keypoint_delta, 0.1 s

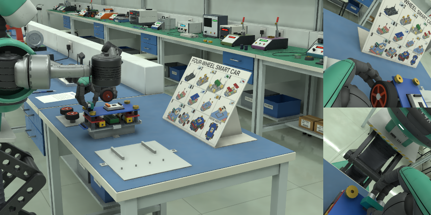R -281 451 1682, -2 100 0, -87 -2 -50, 16, tips 15 32 124, 23 63 125, 6 62 125, -10 43 56, -22 42 51. L -238 462 1866, 36 34 -87, -89 -17 -43, 51, tips 15 -12 124, 24 -79 126, 6 -78 125, -10 -43 56, -22 -42 51. Base. Camera 583, 0 27 96, 100 1 0

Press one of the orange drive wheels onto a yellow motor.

R501504500486500492513500508t504536482i497481493m499481491r500500500l501500500 L500500500514503507487498494t501478496i499512498m501510498r500500500l500500500 B500500500
